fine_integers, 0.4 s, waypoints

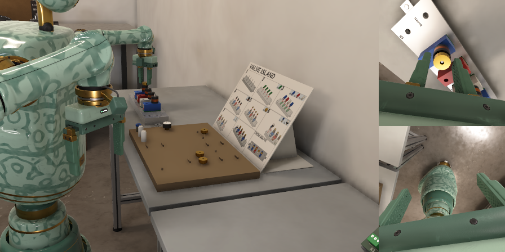R 311 -340 182, 0 0 -100, -50 -86 0, 110. L 231 717 90, 0 0 -100, 88 -48 0, 36. Base. Camera 531 -1057 520, -5 94 -34, 100 6 3
31079,-34030,18169,-30311,8201,-17,11000,23068,71696,8958,-26991,-16049,11,3608,0,0,0

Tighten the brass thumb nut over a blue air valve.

31059,-34027,18205,-30306,8200,-21,11000,23093,71700,8994,-20883,-23443,-26,8,1,10,1
